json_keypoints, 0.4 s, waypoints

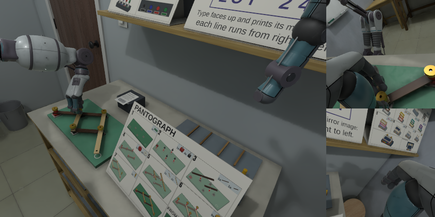R 591 -99 521, 0 -1 -100, 87 -50 0, 119, tips 21 -14 152, 30 130 154, 6 130 155. L 413 691 67, -1 1 -100, 55 84 0, 21, tips 21 -37 153, 34 -78 155, 9 -79 154. Base. Camera 334 -136 609, 48 66 -58, 83 -56 6
{"right": {"points": [591.4, -98.2, 640.6, 530.7, -64.3, 520.6, 651.1, -133.8, 520.6], "thumb": [21.3, -13.6, 151.9], "index": [29.9, 129.6, 153.6], "middle": [5.8, 130.3, 154.5]}, "left": {"points": [413.9, 690.0, 187.4, 424.2, 708.3, 67.5, 402.0, 674.3, 67.3], "thumb": [21.3, -37.2, 153.3], "index": [34.0, -77.7, 154.6], "middle": [9.3, -78.6, 154.4]}, "base": [0.0, 0.0, 0.000]}

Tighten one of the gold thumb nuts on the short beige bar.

{"right": {"points": [590.7, -97.9, 641.6, 530.1, -64.0, 521.6, 650.5, -133.6, 521.7], "thumb": [21.2, -13.5, 151.9]}, "left": {"points": [411.4, 691.1, 188.8, 405.8, 714.7, 68.9, 416.9, 668.7, 68.7], "thumb": [22.3, -34.1, 153.3], "index": [34.0, -81.7, 154.6], "middle": [9.3, -82.5, 154.4]}, "base": [0.0, -0.1, 0.000]}
